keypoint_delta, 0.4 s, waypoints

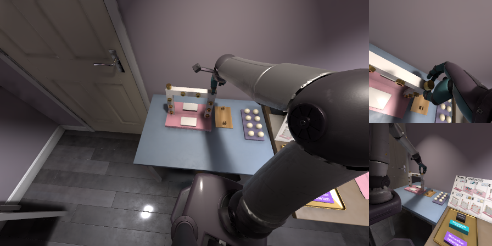R 146 484 504, 0 100 -1, 20 1 98, 34, tips 15 23 124, 23 71 125, 6 72 124, -10 40 66, -21 39 60. Base. Camera 745, 0 85 53, 100 0 0

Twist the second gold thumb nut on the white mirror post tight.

R500500501535500504470500497t500500500i500500500m500500501r500500500l501500500 B500500500
